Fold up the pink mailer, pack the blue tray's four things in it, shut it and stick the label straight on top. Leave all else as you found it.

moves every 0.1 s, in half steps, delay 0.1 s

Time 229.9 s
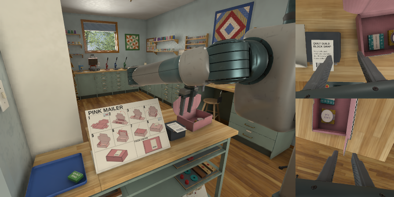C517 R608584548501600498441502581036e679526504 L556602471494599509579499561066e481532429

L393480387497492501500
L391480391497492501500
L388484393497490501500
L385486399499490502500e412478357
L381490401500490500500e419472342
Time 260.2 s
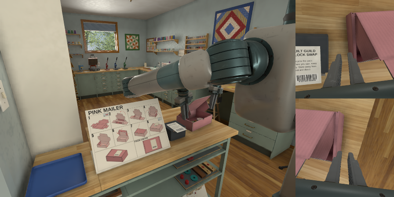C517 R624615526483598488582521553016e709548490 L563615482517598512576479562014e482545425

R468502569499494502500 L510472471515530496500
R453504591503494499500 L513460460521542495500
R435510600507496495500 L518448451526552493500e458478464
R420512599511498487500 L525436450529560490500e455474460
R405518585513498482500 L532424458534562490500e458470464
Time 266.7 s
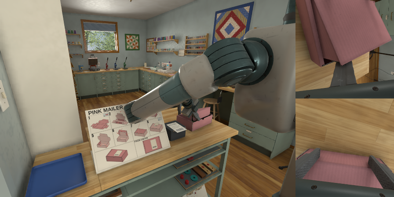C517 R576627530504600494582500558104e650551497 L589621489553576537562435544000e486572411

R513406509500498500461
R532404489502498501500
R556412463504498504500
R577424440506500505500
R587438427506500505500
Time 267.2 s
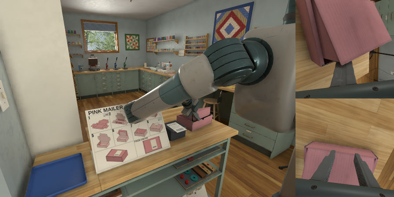C517 R581610528503600496581500559050e662544501 L589621489553576538561435544000e486572411

R581468426504500504500
R567502433503500504500
R549530446
R534544459500500500500
R522548469
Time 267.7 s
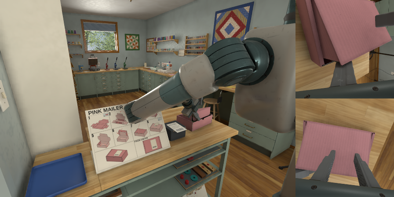C517 R595607515499600500581500559050e679547499 L589621489553576538562435544000e486572411

R515542478
R509528487
hold
hold
hold
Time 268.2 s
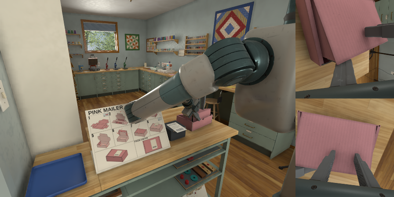C517 R598612512499600500581501558050e682549498 L589621489553576538562435544000e486572411

R503506495
hold
L498500499
L502494492
L510486480
L519482465
R502504496 L521472448e496498496
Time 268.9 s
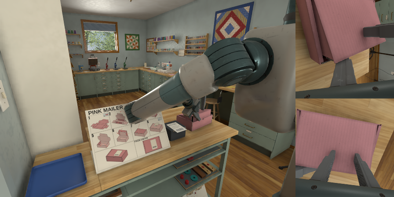C517 R598614512500600500581500558050e682550498 L590620488553576537562435545000e486573411

R503514495 L516460432
R504524493 L495448424
R504532491 L470440425
R504534493 L461448439
R503534495 L470466461
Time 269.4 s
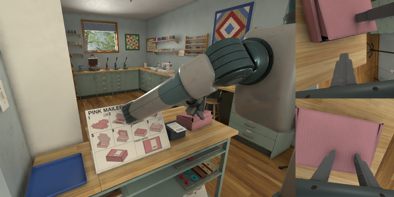C517 R598617511500600499581500559050e682552497 L589611475552576538562435544000e480570406

R502528496
R501522498
hold
hold
R501490498
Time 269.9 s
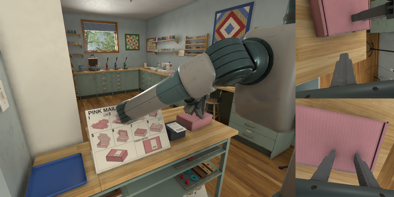C517 R599622511500600499581500559050e682554496 L587608471553576538562435544000e478569404

R501468498
R501458498
R499464497
hold
hold
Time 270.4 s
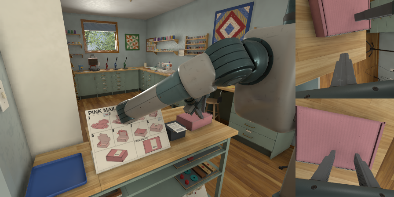C517 R599617511500600500581500559050e683552497 L587608471553576537562435544000e478569404

hold
hold
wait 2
R495478487496502507476 L486486493497500505500
R486454473495504515500 L469470487496500509500e479460510
R472426448488510530500 L443446476492498516500e464432514
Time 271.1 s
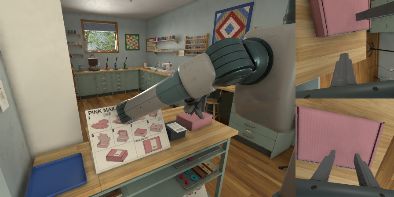C517 R598615510498600499581502558032e684551497 L586607471552577537563436545000e477567405

R459412424481514542500 L425428467489498522500
R446424402474518556500 L409416462488498525500
R438446387472520566500 L404410459485498526500
R431468377469522572500 L400408459484498528500
R430480374467524575500 L400406459484498528500e459386502
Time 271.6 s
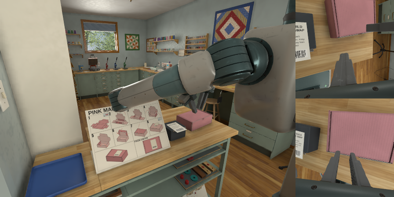C517 R588602493465593487580537547026e697557491 L570593465539586532570450550000e468548406

R430492374465524576500 L398406459484498528500
R432504375465524576500 L399404457484498528500
R435522379467524575500 L399402457484498528500
R442536387469524572500 L396402458484498528500
R455540406475520559500 L396402458486498529500
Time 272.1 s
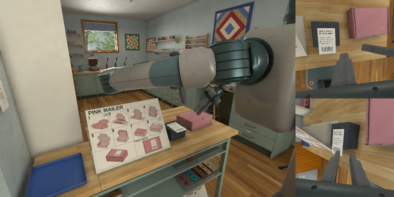C517 R575602469422558478555581521026e711580469 L549574457522595523577469556000e461527403

R466534430481516547500 L396404458486498529500
R480522459489510528500 L398404459484498528500
L401406460484498528500e484406470
L417418466486498524500e488402470
R500500496 L434434472488498519500e491412469
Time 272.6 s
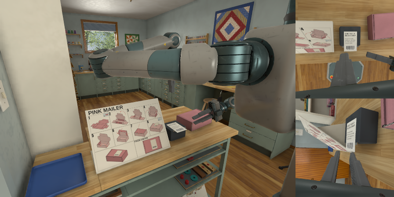C517 R569608458408535480534594507026e715590455 L529555448503599513580490559000e457509397

L461458481e495442478
L479478488496500507500
hold
hold
hold
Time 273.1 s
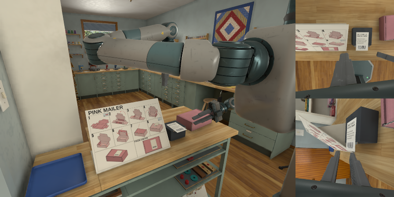C517 R569608457408534480534594507026e715590455 L522549445496600509581498559000e456501394

L503498499
hold
R499502497
R494516495
R486532493
R476550490502498501500e473518496
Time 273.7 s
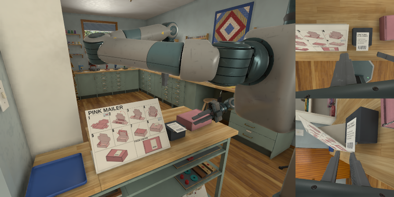C517 R569609457408534480534594507026e714591455 L522549446496599509581498559000e456501394

R467560490e464522496
R459554489
R455540487500498500500
R453528486
R457520488500500500500
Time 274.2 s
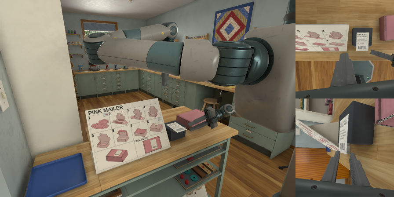C517 R561619455408534479533594508026e706596454 L522549446496599509581498559000e456501394

R469510491
hold
R495500497
hold
hold
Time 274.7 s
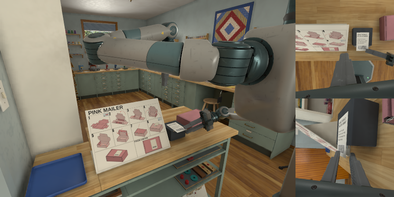C517 R556622454408534479533594508026e702598453 L522549446496599509581498559000e456501394

hold
R503498499500500500474
hold
hold
hold
hold
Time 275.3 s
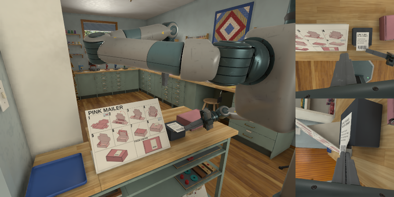C517 R556620454408532479531595509000e702598453 L522548445496599509581498559000e456501394

hold
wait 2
R503512499
R500498504
R496478512
R491456522
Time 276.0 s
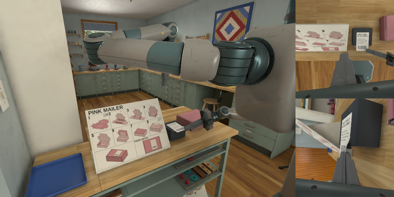C517 R556619454408532478531595509000e701598454 L522549446496599509581498559000e456501394

R485432535
R479420548
R478416545e471474550
R484408550e476466557
R497410556
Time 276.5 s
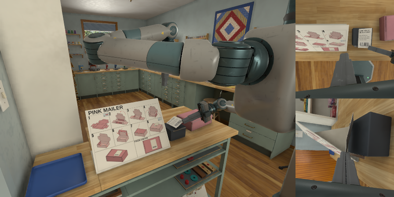C517 R552606462408534479533594508000e697594462 L522549446496600509581498559000e456501394

R531436569500498500500
R567466582500494500500
R594494591500492500500
R607504595
R610508594501494503500
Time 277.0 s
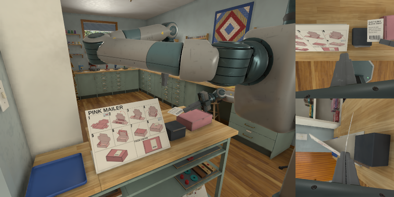C517 R561597477409535476533594509000e705584469 L522549446496599509581498559000e456501394

R611510592501492503500
R611510592499492502500
R611510592500492500500
R611510592500492500500
R606510588
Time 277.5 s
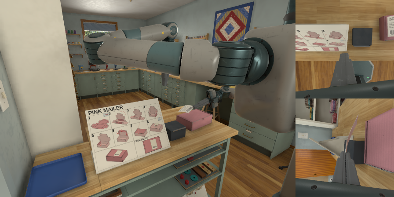C517 R583600497410534472532594510000e715578468 L522549446496599509581498559000e456501394

R592508576500494500500
R573506560
R545502536
R522500518
hold
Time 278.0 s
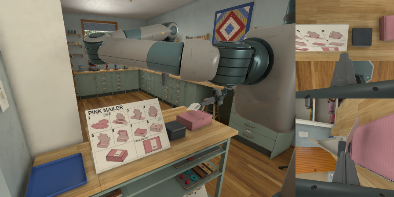C517 R599601510411534469532594511000e717575469 L522549446496599509581498559000e456501394

hold
hold
hold
hold
R501500498
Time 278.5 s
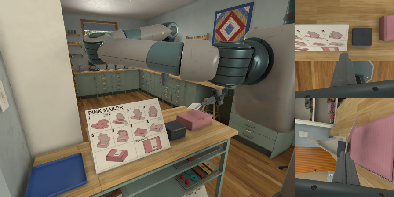C517 R599602511411534469532594511000e717575469 L522549446496599509581498559000e456501394

R499500497
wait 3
R504514493
R509532487501498503500
R513548482500498504500
R514552480
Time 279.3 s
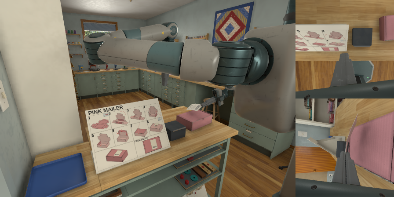C517 R600605510411533468531594512000e717577468 L522549446496599509581498559000e456501394

R512550479498500504500
R511544483498500504500
R506530487
hold
hold
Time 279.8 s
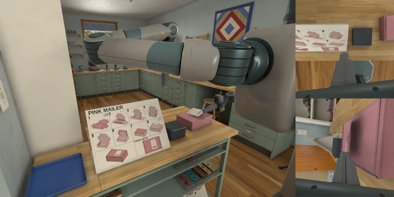C517 R602614507410531468529595511000e717581464 L522549446496599509581498559000e456501394

hold
hold
R494478495502500496540
R488460492504500493540
R488460492504500487532
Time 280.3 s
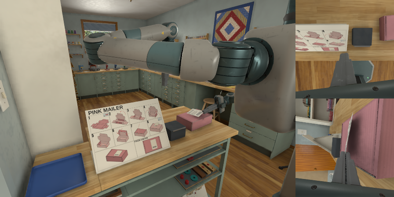C517 R601613506411532468530595511029e718579465 L522549446496599509581498559000e456501394

R490478493508498479500
R495498493512492466500
R495510493519488453500
R495516491525486441500
R500520491530484435500
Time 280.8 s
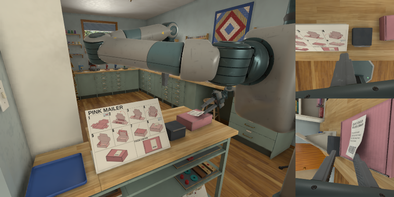C517 R599611505421552467548586520046e717570473 L522549446496599509581498559000e456501394

R502520492534482432500
R505520494534482432500
R504520496535482433500
R506520496537482434500
R507520499536486435500
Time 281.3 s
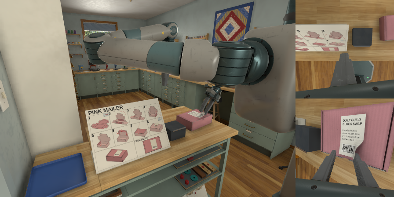C517 R600615503458587476576549544046e705560487 L522549446496599509581498559000e456501394

R509518500536492440500
R506514501530496452500
R506510501521498466500
R504504500512500481500
hold
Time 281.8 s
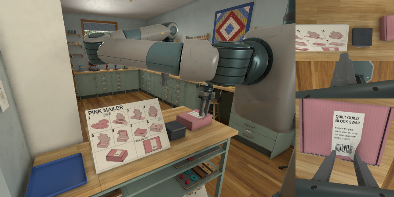C517 R601619504491599495583510554046e690556494 L522549446496599509581498559000e456501394

hold
R501500498501500498500
hold
R501498498
hold
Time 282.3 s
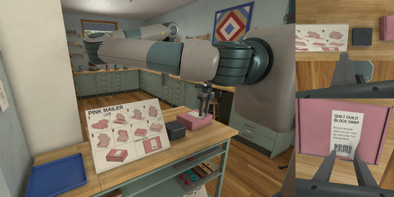C517 R601619504494600496584507554046e689556494 L522549446496599509581498559000e456501394

R506498501504500497500
R513500504506500492500
R517502506508500488500
R512502504
R508510502
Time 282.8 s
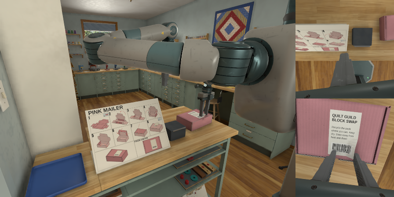C517 R603620505498600499584502554046e688555494 L522549446496599509581498559000e456501394

R504520500
R503522499
R501516498
R501500498
R501482498
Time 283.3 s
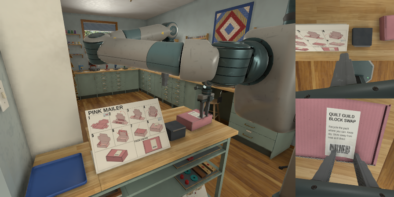C517 R603623505500600500584500554046e688557494 L522549446496599509581498559000e456501394

R501472498
R502466501
R491476500500498500500
R473492500500494500500
R466512501
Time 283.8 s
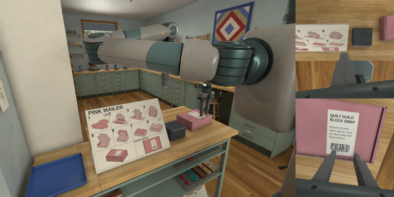C517 R602618505500600500584500554046e686555495 L522549446496599509581498559000e456501394

R475528501
R487530500500498500500
R496522498
R501502498
R503482499
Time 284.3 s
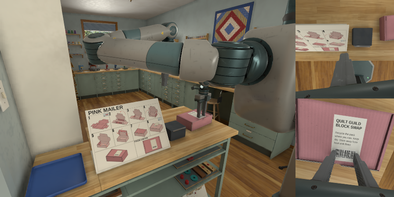C517 R598622505500600500583500556046e683557495 L522549446496599509581498559000e456501394

R493474510
R477476533
R471494541
R478514531
R490522515
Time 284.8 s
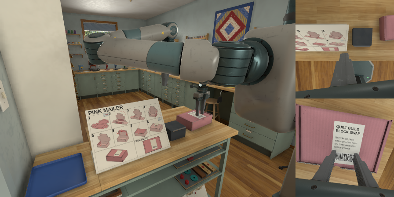C517 R595620510500600500582500557046e679555496 L522549446496599509581498559000e456501394

R498518504
R502500501
R503482499
R495474511
R480476532
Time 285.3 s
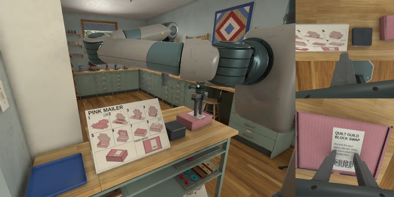C517 R594621511500600500582500557046e678555496 L522549446496599509581498559000e456501394

R473494540
R480516531
R490524515
R498518504
R500500500
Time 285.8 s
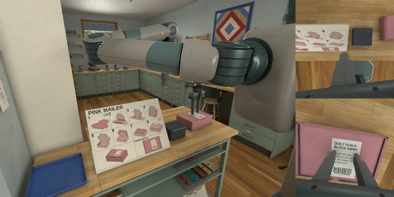C517 R590622517500600500582500557046e673555497 L522549446496600509581498559000e456501394

R501482498
R493476510
R479476534
R473494542
R480514532
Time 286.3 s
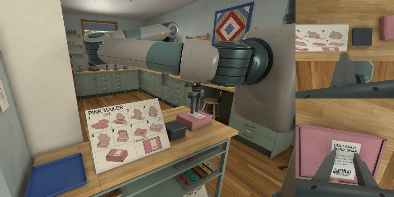C517 R588619520500600500582500557046e670553498 L522549446496599509581498559000e456501394

R490524515
R498518504
R500500500
R503484499
R503476499
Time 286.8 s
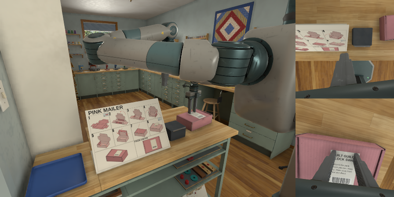C517 R586622523500600500582500557046e668553498 L522549445496599509581498559000e456501394

hold
hold
R502494496
hold
hold
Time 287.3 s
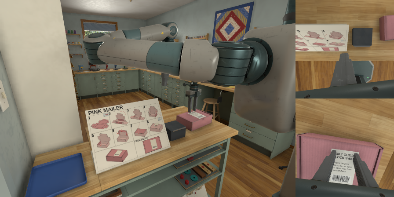C517 R586619523500600500582500557046e668552498 L522549446496599509581498559000e456501394

hold
hold
R503496499
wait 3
R504498497500500500461
R504496496
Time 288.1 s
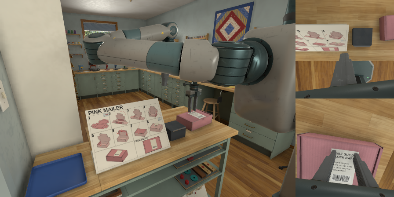C517 R586619523500600500582500557045e668552498 L522549446496599509581498559000e456501394

R505498494
R504502496
R503514495
R502526496
R501524498
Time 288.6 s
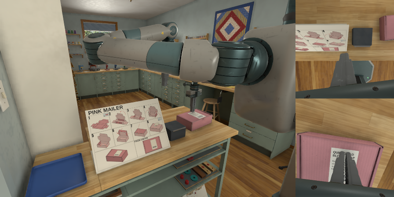C517 R587620522500600500582500557004e669553498 L522549446496599509581498559000e456501394

R501512498
R503490499
R505478494
R523476467
R541484440
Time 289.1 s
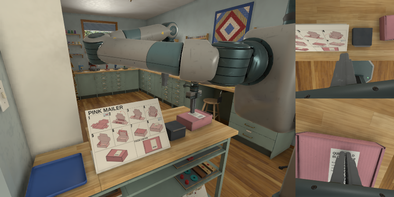C517 R587620522500600500582500557004e670553498 L522549446496599509581498559000e456501394

R540506442
R528522462
R512524484500500500500
R504514496
R501492498
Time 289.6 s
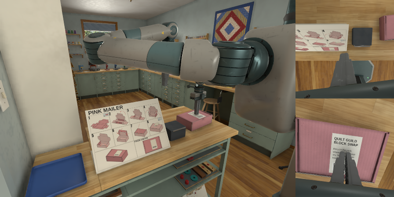C517 R592622514500600500582500557004e676555496 L522548446496599509581498559000e456501394

R505476494
R523474467
R541484440
R540508442
R526524461
